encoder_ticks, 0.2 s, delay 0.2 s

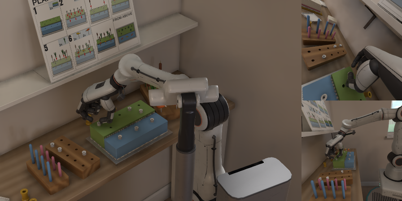R joints -10 -3 106 -130 -60 136, 554 199 94, 3 3 -100, 59 81 4, 9, tips 24 44 155, 25 89 156, 9 62 105, -14 58 93, -30 55 84. Torso joints 301. Base. Camera -924 670 1292, 74 -35 -58, -43 -90 0
1939,2015,3258,571,1367,3594,9,24,44,155,25,89,156,9,62,105,-14,58,93,-30,55,84,301,0,0,2048

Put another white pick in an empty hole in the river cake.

1829,2061,3215,535,1406,3595,9,24,44,154,25,88,156,9,62,105,-14,57,94,-30,55,84,301,0,0,2048
